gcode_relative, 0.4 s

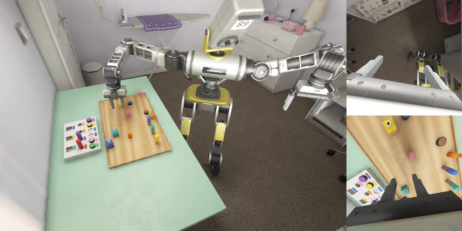R 249 -487 126, 1 0 -100, -31 95 -1, 42. L 282 372 297, 0 0 -100, 0 -100 0, 110. Base. Camera 974 -52 781, -73 -13 -67, -19 98 3

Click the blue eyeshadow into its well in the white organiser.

T1 G91 G1 X-20.4 Y15.4 Z-10.3 A0.1 B0.1 C-3.3 S42.2
